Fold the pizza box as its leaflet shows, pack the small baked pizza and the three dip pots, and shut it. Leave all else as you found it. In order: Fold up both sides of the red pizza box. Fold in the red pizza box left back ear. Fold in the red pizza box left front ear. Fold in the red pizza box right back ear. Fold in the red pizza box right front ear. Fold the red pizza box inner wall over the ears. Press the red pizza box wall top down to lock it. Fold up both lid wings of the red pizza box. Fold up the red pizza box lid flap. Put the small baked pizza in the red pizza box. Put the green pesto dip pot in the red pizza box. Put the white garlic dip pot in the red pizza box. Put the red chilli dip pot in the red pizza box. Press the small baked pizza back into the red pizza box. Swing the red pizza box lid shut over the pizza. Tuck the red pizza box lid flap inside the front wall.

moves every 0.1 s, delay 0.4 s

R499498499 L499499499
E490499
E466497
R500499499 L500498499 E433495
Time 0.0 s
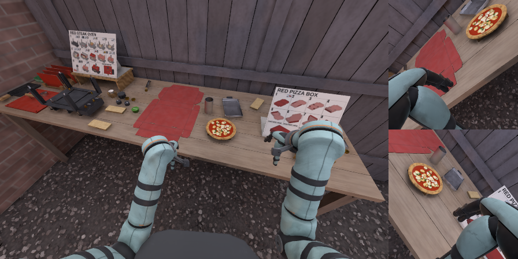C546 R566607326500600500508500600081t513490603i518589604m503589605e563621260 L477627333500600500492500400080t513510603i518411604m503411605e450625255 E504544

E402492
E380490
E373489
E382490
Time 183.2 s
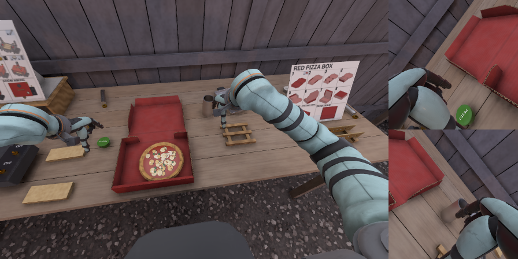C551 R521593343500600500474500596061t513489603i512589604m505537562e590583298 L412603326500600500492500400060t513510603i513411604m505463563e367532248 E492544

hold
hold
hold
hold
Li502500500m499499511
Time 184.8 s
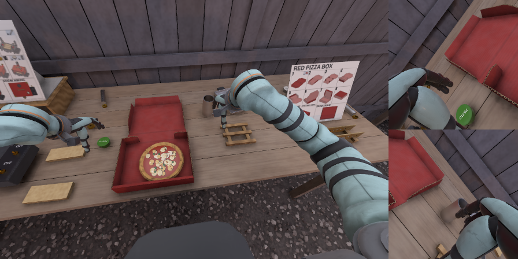C551 R521593343500600500474500596061t513489603i512589604m505537562e590583298 L412603326500600500492500400080t513511603i517411604m503413605e367532248 E492544

L484524520t500499500i501500500
L484523519i501500500
L488517513i500499500
L495506505
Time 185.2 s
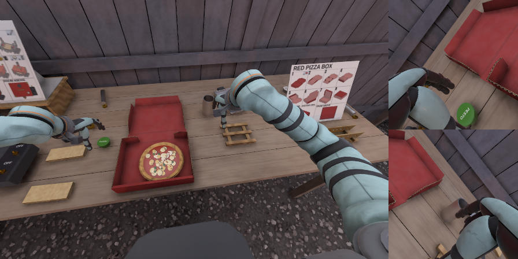C551 R521593343500600500474500596061t513489603i512589604m505537562e590583298 L408610331500600500492500400077t513506604i517416605m503415605e367535252 E492544

L499500500
L500498499
hold
L500506501500501500500e503503507
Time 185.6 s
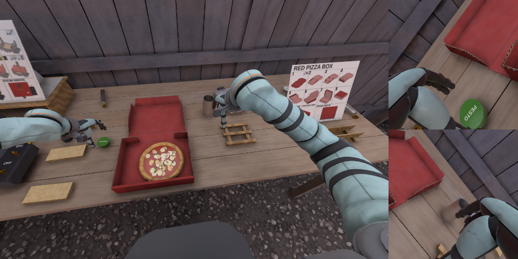C551 R521593342500600500474500596061t513489603i512589604m505537562e590583298 L402620339500600500492500400075t513504604i518416605m503416605e369541258 E492544

L499519503e505510512
L499526503
L500525501
L500516499
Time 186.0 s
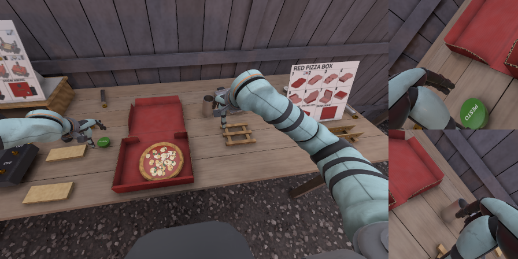C551 R521593343500600500474500596061t513489603i512589604m505537562e590583298 L401620340500600500492500400076t513505604i518416606m503416605e369541258 E492544

L500506498
hold
hold
Lt500499500i500499500
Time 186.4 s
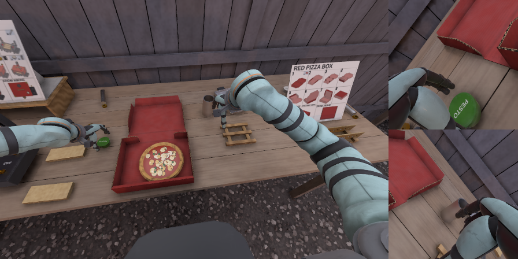C551 R521593342500600500474500596061t513489603i512589604m505537562e590583298 L401631341500600500491500400076t513505604i518416606m503416605e371547261 E492544

Lt500493500i500505500m500506500
Lt500488500i500511500m500511500
Lt499488500m500512500
L501498499t499488500i500508499m500512500
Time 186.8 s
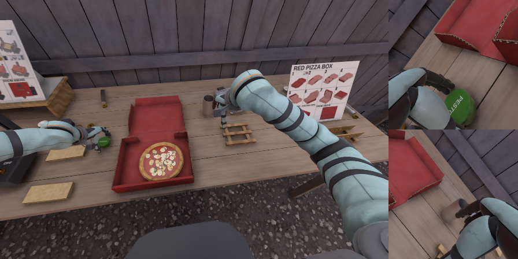C551 R521593343500600500474500596061t513489603i512589604m505537562e590583298 L400633341500600500491500400076t513505604i518416606m503416605e371548262 E492544

Lt500489500i500509500m500512500
Lt500495500i500510500m500505500
Lt500501500i500505500m500500499
Lt500493499i500502499m500502499
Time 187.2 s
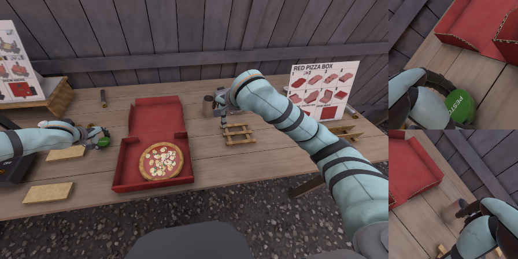C551 R521593342500600500474500596061t513489603i512589604m505537562e590583298 L401633341500600500491500400054t513493604i518426606m504427605e371548262 E492544

Lt501480497i500508499m500506499
Lt502469492i499515497m500510498
Lt503471492i499517497m500511498
Lt502472492i499520496m500514497
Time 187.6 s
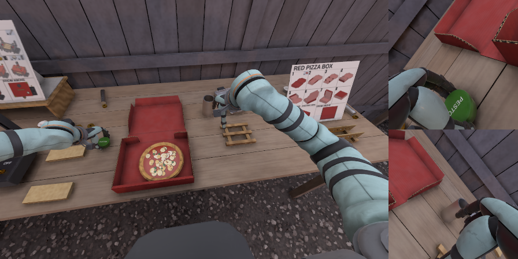C551 R521593343500600500474500596061t513489603i512589604m505537562e590583298 L401633341500600500491500400045t513490605i518433606m503433605e371548262 E492544

hold
hold
L501496499t502475493i500517497m501512497
L501484499t501478494i500515497m501511497
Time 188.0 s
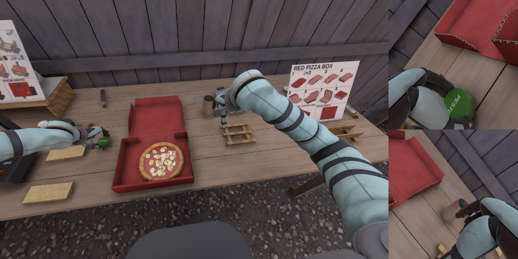C551 R521593343500600500474500596061t513489603i512589604m505537562e590583298 L401633341500600500491500400039t513484604i518432605m503433605e371548262 E492544

L501471498t501479495i500514498
L503460494t501480496i499513498m501510498
L507456488t501481496i499512498
L516465483500501500500m501509498
L526478479499503500500
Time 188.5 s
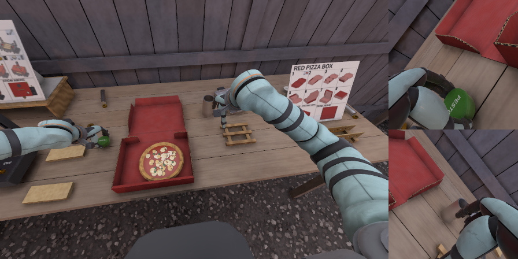C551 R521593342500600500474500596061t513489603i512589604m505537562e590583298 L401630341500600500491500400039t513485604i518433605m503434605e370547261 E492544

L535489477499504500500t501480496
L542496476500504500500
L544499475500505500500e502501507
L543499474499505500500e504501511
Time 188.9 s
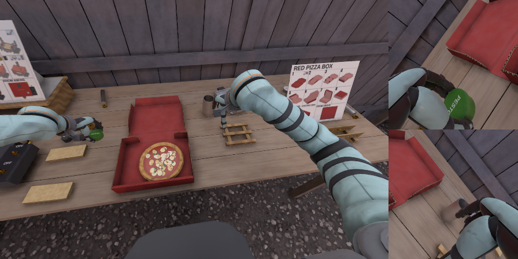C551 R521593343500600500474500596061t513489603i512589604m505537562e590583298 L404614337500600501491501400039t513486604i518434605m503434605e368538255 E492544

L543499474499505500500t501479495i499513498m501510497e505503514
L540500476500505499500
L524499485500503499500
L508499494t501477495i499514498
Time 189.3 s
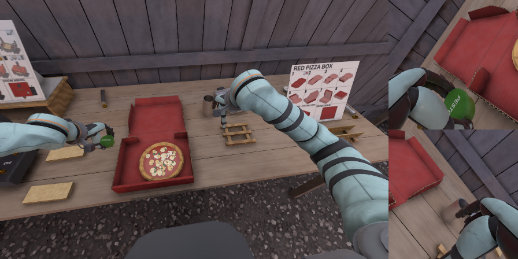C551 R521594343500600500474500596061t513489603i512589604m505537562e590583298 L418611327499600501486500401039t513486604i518434605m503434605e368537255 E492544

hold
hold
hold
hold
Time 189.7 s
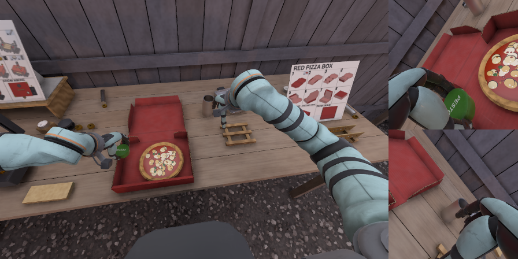C551 R521593343500600500474500596061t513489603i512589604m505537562e590583298 L436612317500600500479500402039t513486604i518434605m504434605e370539260 E492544

L501511499t501479495i499513498
L500525499
L500529499
L500528499
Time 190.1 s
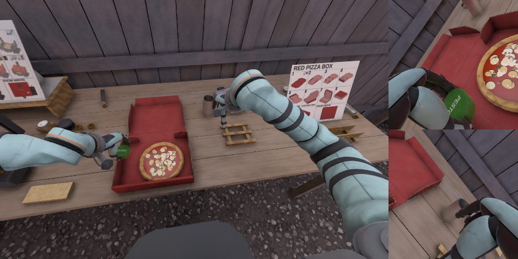C551 R521593343500600500474500596061t513489603i512589604m505537562e590583298 L436612317500600500478500402039t513486604i518434605m504434605e370539260 E492544

L500523499
L501518499
L501514499
L500511498
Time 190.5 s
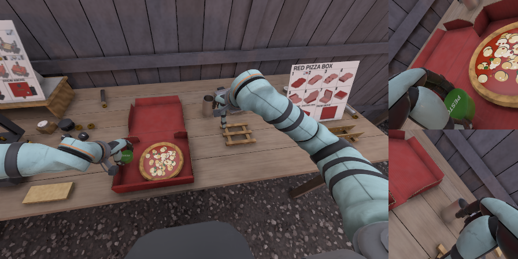C551 R521593343500600500474500596061t513489603i512589604m505537562e590583298 L436622317500600500478500402039t513486604i518434605m504434605e371545262 E492544

L500506499
hold
hold
hold
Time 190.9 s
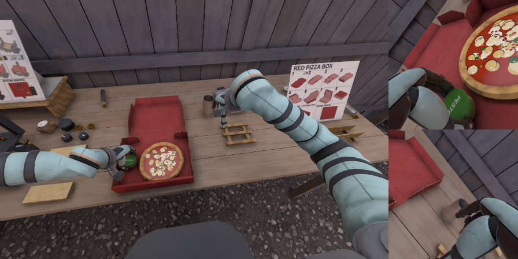C551 R521593343500600500474500596061t513489603i512589604m505537562e590583298 L436631317500600500478500402039t513486604i518434605m504434605e372552264 E492544

Lt500489498i500506499m500505499
Lt501500500i500501500m500501500
Lt500501500i500499500m500499500
Lt500501500i500498500m500498500
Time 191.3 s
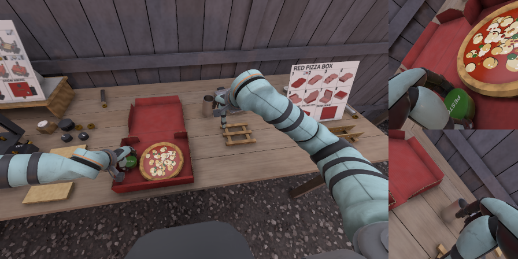C551 R521593343500600500474500596061t513489603i512589604m505537562e590583298 L436632317500600500478500402039t513486604i518434605m504435605e372553264 E492544

Lt500501500i500498500m500497500
Lt500502500i500497500m500497500
Lt500507500i500494500m500494500
Lt500506500m500496500
Lt500504500i500498500
Lt500501500
hold
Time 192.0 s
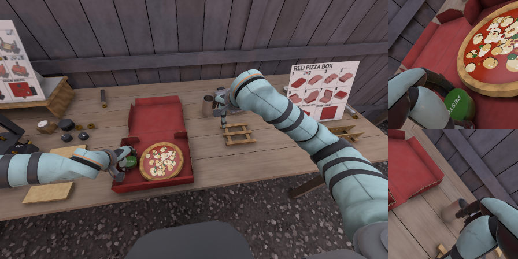C551 R521593343500600500474500596061t513489603i512589604m505537562e590583298 L436632317500600500478500402045t513489604i518431605m503431605e372553264 E492544

hold
L501486499
L501472499e499480499
L500461499e499471497
L500454499
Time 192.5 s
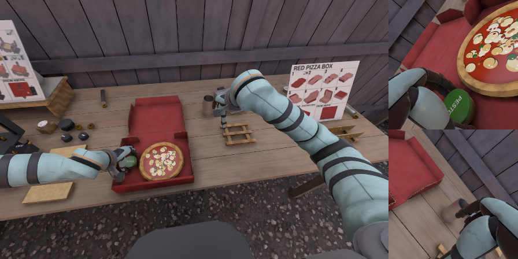C551 R521593343500600500474500596061t513489603i512589604m505537562e590583298 L436632317500600500478500402054t513494604i518427605m503427605e372553264 E492544

L502451500500495500500
L503450501500490500500
L504450502499487500500
L504453502499487501500
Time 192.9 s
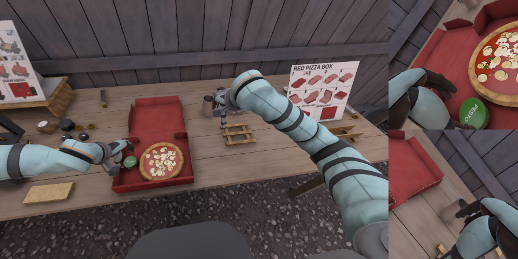C551 R521594343500600500474500596061t513489603i512589604m505537562e590583298 L436619317500600500478500402054t513494604i518427605m503427605e371546262 E492544

L503471501500491501500
L502489500
hold
hold
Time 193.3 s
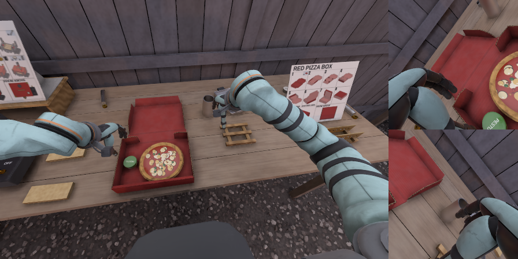C551 R521594343500600500474500596061t513489603i512589604m505537562e590583298 L437598318500600500493500400054t513494604i518427605m503427605e371533261 E492544

hold
hold
B500499500
B500495500
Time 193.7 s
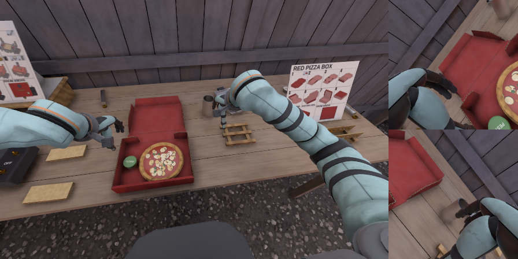C551 R521594343500600500474500596061t513489603i512589604m505537562e590583298 L437593318500600500499500400054t513494604i518427605m503427605e373530261 E492544

B499490501
B499485501
B499480501
B499475501
B499469502
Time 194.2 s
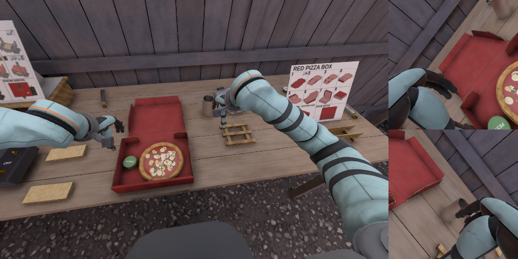C551 R521594343500600500474500596061t513489603i512589604m505537562e591583298 L438594318500600500499500400054t513494604i518427605m503427605e374530262 E492544

L497499495 B499461504
B500453511
B504442521
B504438518
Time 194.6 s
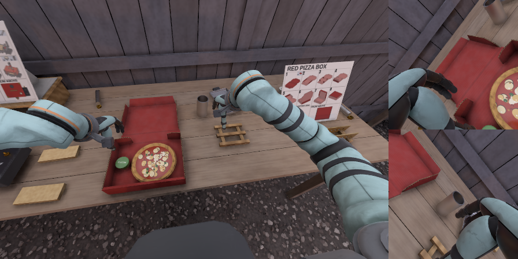C551 R520594342500600500474500596061t513489603i512589604m505537562e589583296 L437593317499600500499500400054t513494604i518427605m503427605e372530259 E492544

B497446504
R505507514497500501500 B495446500
R503509518 B495444500
B495442501
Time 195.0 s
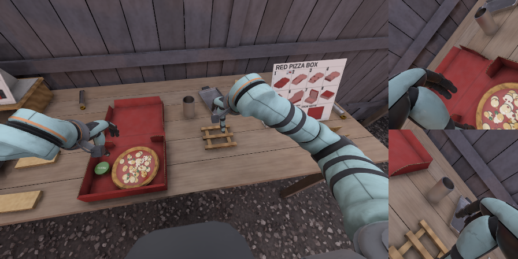C552 R519593336501600501473499596061t513489603i512589604m505537562e589581292 L435593311500600501499501400054t513494604i518427605m503427605e369528249 E492544

B495439502
B495436502
B495433502
B495430503
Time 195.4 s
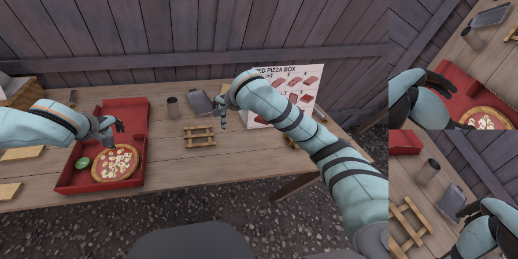C551 R521594343500600499473501596061t513489603i512589604m505537562e590583298 L437594319500600500499500400054t513494604i518427605m503427605e373530262 E492544

R502501503 L502500503499500500500 B496428504
B497428504
B497427503
B496427503
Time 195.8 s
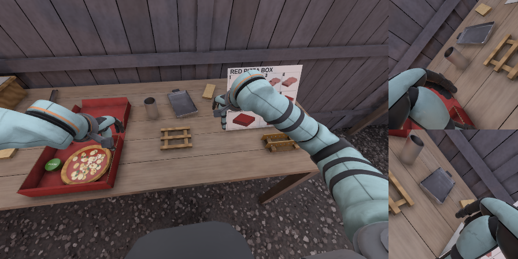C551 R521593343500600500473500596061t513489603i512589604m505537562e591583299 L438593318500600501499501400054t513494604i518427605m503427605e373530262 E492544

B496427503
B496427504
B496428504
B496430503
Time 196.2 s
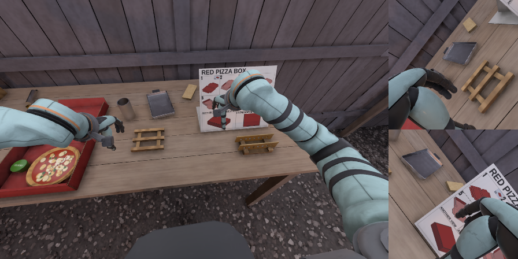C551 R521594343500600500473500596061t513489603i512589604m505537562e590583297 L437594318500600499499499400054t513494604i518427605m503427605e373529261 E492544

B497432503
B497433503
B497436503
B497438503
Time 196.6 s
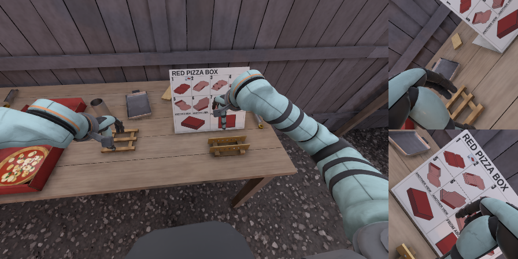C551 R521594343500600500473500596061t513489603i512589604m505537562e590583298 L437593318500600500499500400054t513494604i518427605m503427605e373530262 E492544

B497441503
B497444503
B497448503
B497452502
